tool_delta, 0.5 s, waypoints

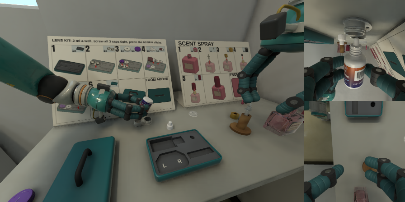R 228 86 181, 0 100 -1, -30 1 95, 32, tips 0 -25 145, 12 24 147, -12 24 147. L -28 151 274, 96 27 11, -11 0 99, 26, tips 0 22 145, 12 -21 146, -12 -21 146. Base. Head -14 26. Camera 216, 0 44 90, 100 0 0

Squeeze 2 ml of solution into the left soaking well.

R501500501500500499501t500499500i500500500m500500500 L500500500500500500486t500487496i500511496m500511497 B500500500 E500499
